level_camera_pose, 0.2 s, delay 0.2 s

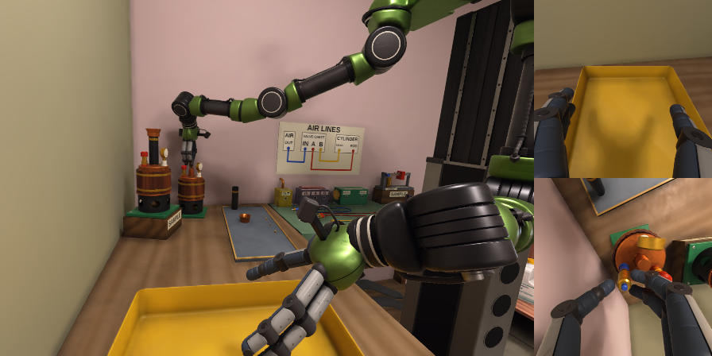R -313 145 1092, 0 100 0, -6 0 -100, 19, tips 0 -20 145, 12 18 146, -12 15 146. L 2 212 294, -81 58 -9, -9 3 100, 126, tips 0 75 145, 12 -74 147, -12 -74 147. Base. Camera 361, 1 18 98, 100 -6 0
R422536523500600500494500400019t500500500i500500500m500500500 L501553323419558491491503600126t500500500i500500500m500500500 B500500500

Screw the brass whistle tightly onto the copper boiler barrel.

R421535523500600500564500423020t500501500i500498500m500501500
